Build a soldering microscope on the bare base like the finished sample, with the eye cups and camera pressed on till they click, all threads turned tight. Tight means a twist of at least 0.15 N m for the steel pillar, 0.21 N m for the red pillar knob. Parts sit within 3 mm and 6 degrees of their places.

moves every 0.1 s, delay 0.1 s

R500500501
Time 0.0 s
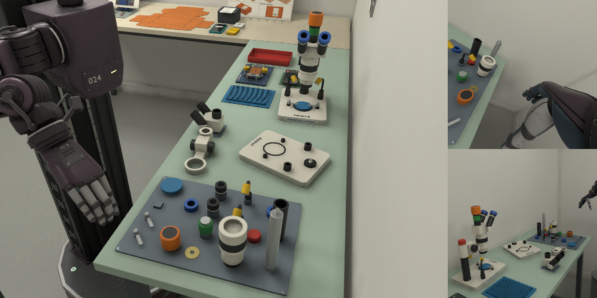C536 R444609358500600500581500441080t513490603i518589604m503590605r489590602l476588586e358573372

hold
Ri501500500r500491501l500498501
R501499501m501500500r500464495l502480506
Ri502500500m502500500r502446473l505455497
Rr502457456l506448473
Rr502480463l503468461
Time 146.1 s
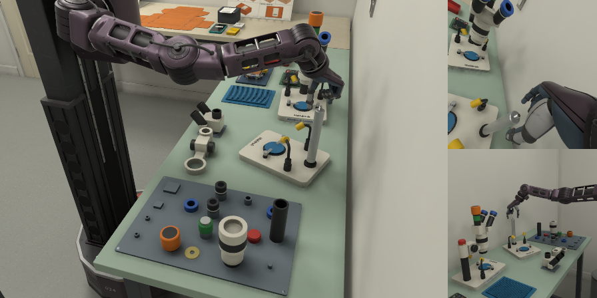C536 R562611448500600500588500548033t513508604i513572606m505536562r492534556l482533550e478577436

R500513502t500506500i500496500
R500509502i500496500
R499506502t500503500
Rt500504500i500492499
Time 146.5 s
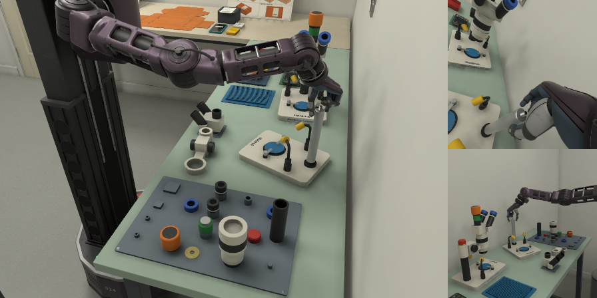C536 R563616448500600500588500548022t513515604i513564606m505536562r492534556l482533550e477579437

Rt500501500i500499500
hold
Ri500502500
Rt500504500i500494500
Ri500494500
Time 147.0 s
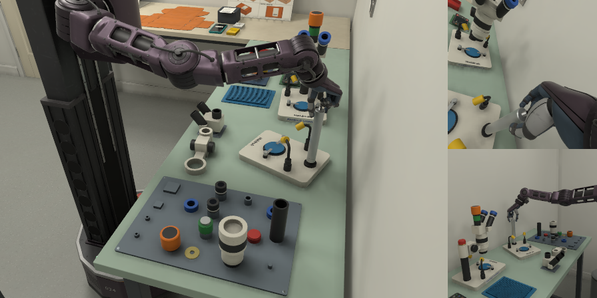C536 R562616448500600500588500548019t513517604i513561606m505536562r492534556l482533550e477580437

Rt500505500i500494500
Rt500505500i500494500
Ri500494500
Ri500496499
Rt500507498i501492497m500500499r500500498l500500499
Rt501512497i502488496m500500497l501500498
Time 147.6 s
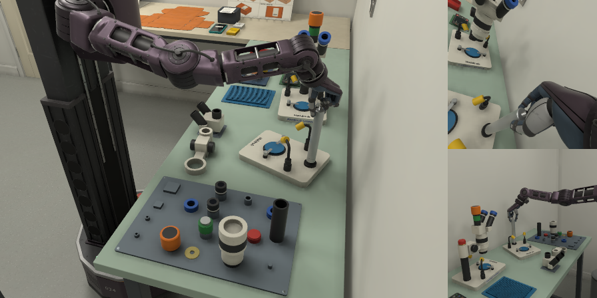C536 R562616448500600500588500548012t513521605i513555606m505536562r492534556l482533550e477580437

Ri502488496r500500497
Rt501513497i502487496m500500497l501500498
Rm500500497r500500498l501500498
Rr500500498
Rm500500497r500500498l500500498
hold
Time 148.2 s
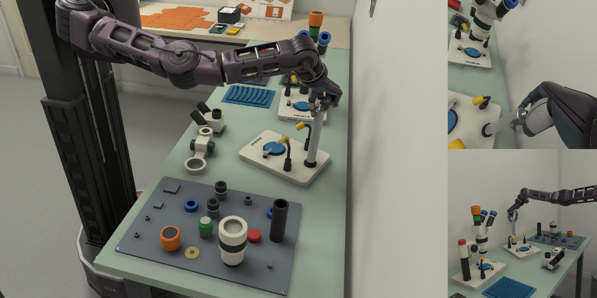C536 R562616448500600500588500548010t513522605i513554605m505536557r492534551l483533546e477580437

Rm500500497r500500498l500500498
hold
hold
Rt500512496m500501499r500501498l500501499
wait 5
Rt501507498i501493498m500500501r500500501l500500501
Rt500496500i500504500m500500502r500500502
Rt499495500i501505500l500499502
Rt494497500i506503500m500500502r500499502
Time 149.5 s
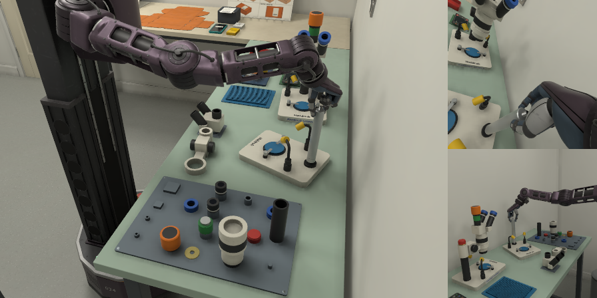C536 R562616448500600500588500548012t513521604i513555605m505537554r492534549l482534544e477580437

Rt489501500i511499500m500500502l501500502
Rt486506500i513494500m500500502r500500502
Rt490507500i509493500
Rt498509500i502492499m500500501r500500501l500500501
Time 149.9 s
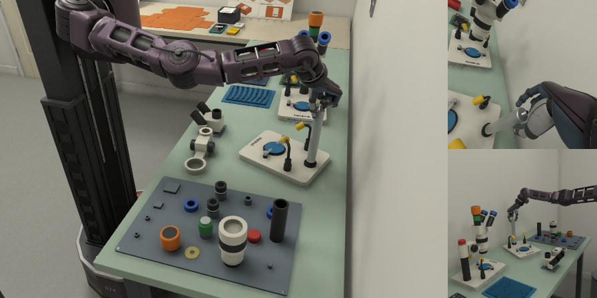C536 R562616448500600500588500548014t503520604i524556606m505537557r492534551l482534546e477580437

Rt506512499i495489497m500500501
Rt510514498i492487496r500500501
Rt512509499i494491497m500500501r500500501
hold
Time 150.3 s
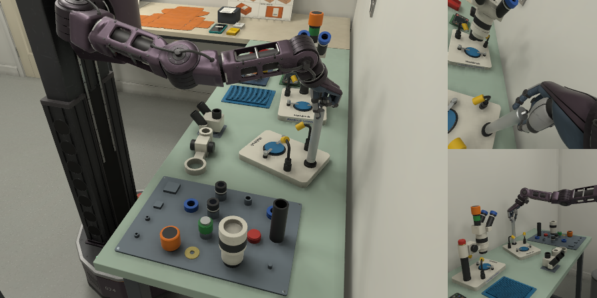C536 R562616448500600500588500548003t500527604i525548605m505537558r492534552l482534547e477580437

Rt512509499i495492497l500500501
Rt512510497i495492496
Rt512511497i494492496
Rt512512496i494491496
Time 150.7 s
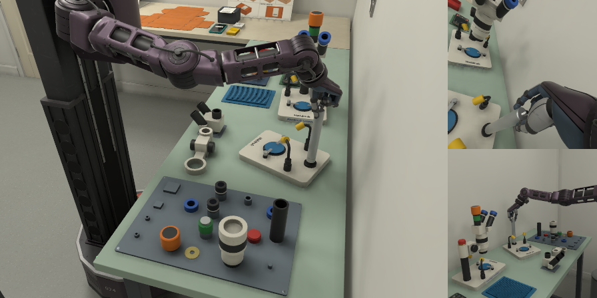C536 R562616448500600500588500548007t503524605i522549605m505537558r492534553l482534548e477580437

Rt511513496i494490496m500500501
Rt510514496
hold
Rt503500499i498502500
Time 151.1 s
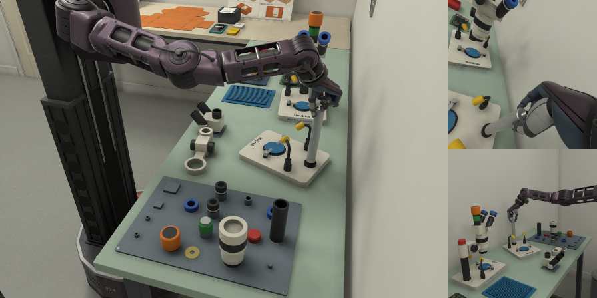C536 R563616448500600500588500548011t511522605i514553605m505537559r492534553l482534548e477580437

Rt502497499i499505500
Rt501496499i499505500
Rt497497500i503503500
Rt491500500i509500500
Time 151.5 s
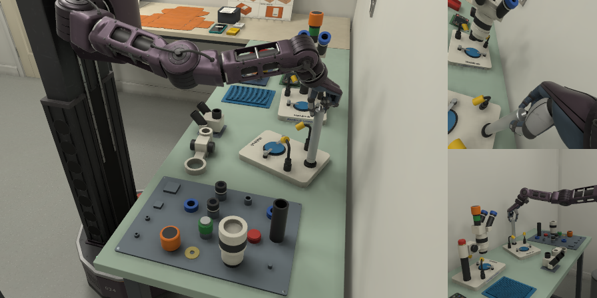C536 R562616448500600500588500548015t514519604i513557605m505537559r492534553l482534548e477580437

Rt486504500i513496500
Rt486507500i512494500
Rt494508500i506492499
Rt503511500i498490498
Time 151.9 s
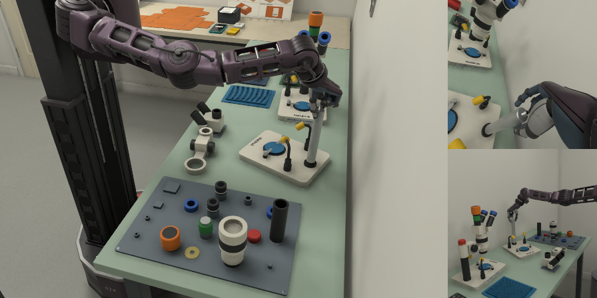C536 R562616448500600500588500548012t501521604i525555606m505537559r492534553l482534548e477580437

Rt509513499i493487497
Rt512510499i493490497
R500500502
R500500502t511509499
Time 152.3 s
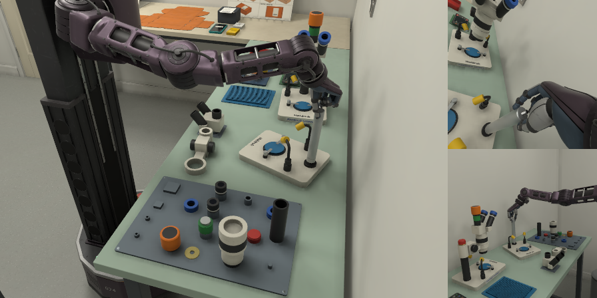C536 R562616448500600500588500548003t501526605i524547605m505537559r492534553l482534548e477580437

Rt511510498i495492497
Rt512511497i495492496
Rt512512496i494492496
Rt512513496i494491496
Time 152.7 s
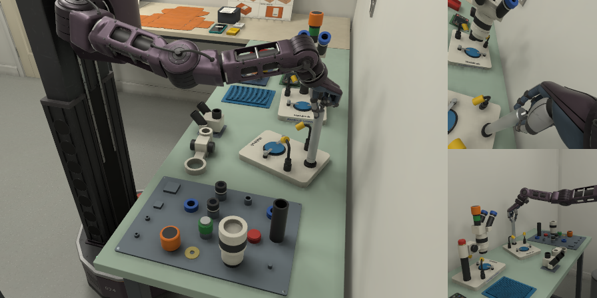C536 R562616448500600500588500548007t504524605i521549605m505537559r492534553l482534548e477580437

Rt511514496
Rt510515496
Rt505501499i498501500
Rt503498499i498503500
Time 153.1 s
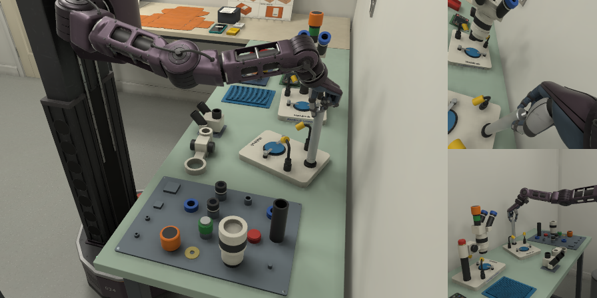C536 R563616448500600500588500548011t511522605i514553605m505537559r492534553l482534548e477580437

Rt502496499i498505500
Rt499497500i500504500
Rt493498500i506502500
Rt487503500i512498500
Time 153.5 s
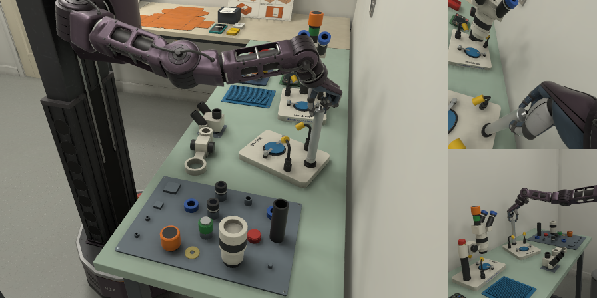C536 R562616448500600500588500548016t514519604i512558606m505537559r492534553l482534548e477580437

Rt485506500i514494500
Rt490508500i509492500
Rt499510500i501491499
Rt507512499i494488497
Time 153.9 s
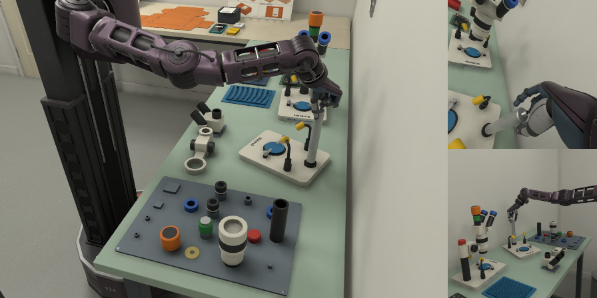C536 R562616448500600500588500548010t499523604i527553606m505537559r492534553l482534548e477580437

Rt511514498i492487495
Rt512509499i495491497
Ri495492497
Rt512509498i495492496
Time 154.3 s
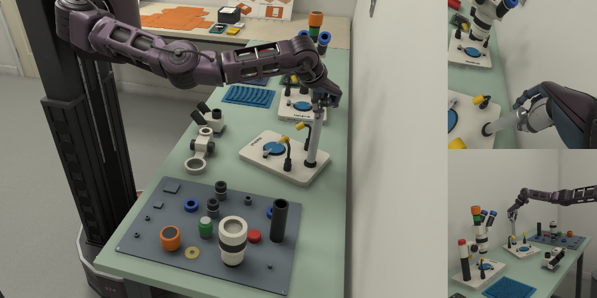C536 R562616448500600500588500548003t501526604i524548605m505537559r492534553l482534548e477580437

Rt512510497i494492496
Rt512511497i494491496
Rt512512496i494490496
Rt512513496i495490496
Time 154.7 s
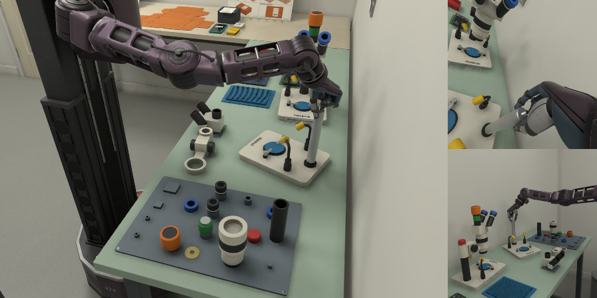C536 R562616448500600500588500548008t505523605i520551605m505537559r492534553l482534548e477580437

Rt511515496
hold
Rt504500499i498502500
Rt502496499i498505500
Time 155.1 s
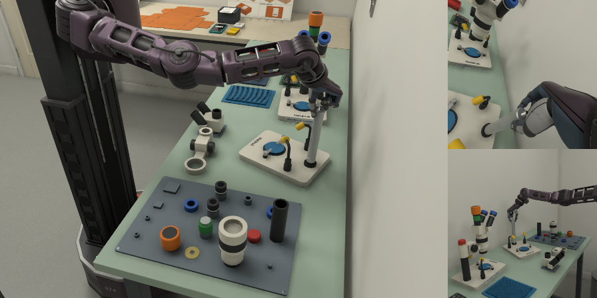C536 R563616448500600500588500548011t513522605i514553606m505537559r492534553l482534548e477580437

hold
Rt496498500i503503500
Rt489501500i510499500
Rt485505500i514495500
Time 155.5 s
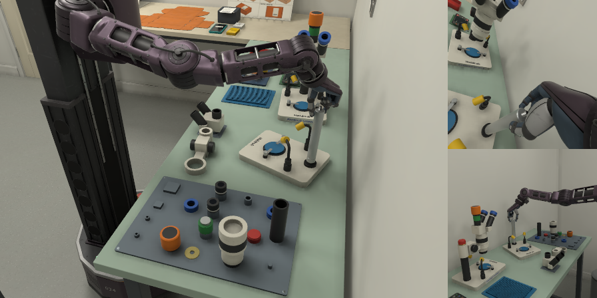C536 R562616448500600500588500548017t514518604i513558606m505537559r492534553l482534548e477580437

Rt487507500i512494500
Rt495509500i504492499
Rt504511500i496489498
Rt510513498i492486496
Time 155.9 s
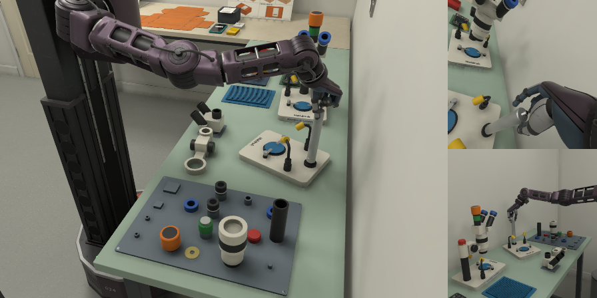C536 R562616448500600500588500548008t498524604i528552606m505537559r492534553l482534548e477580437

Rt513509499i494490497
Ri495492497
hold
Rt511510498i494492496
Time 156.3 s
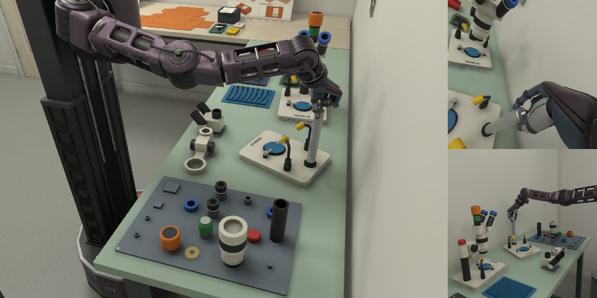C536 R562616448500600500588500548004t502525605i524548605m505537559r492534553l482534548e477580437

Rt512511497i494492496
Rt513512496i494491495
Ri495490496
Rt511514496i496489496
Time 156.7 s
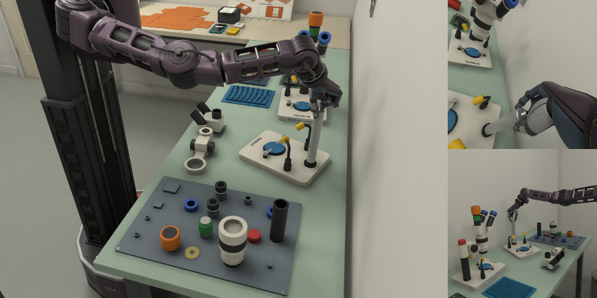C536 R562616448500600500588500548009t506523605i519551605m505537559r492534553l482534548e477580437

hold
Rt504500499i497501500
Rt503498499i498504500
Rt502496499i499505500
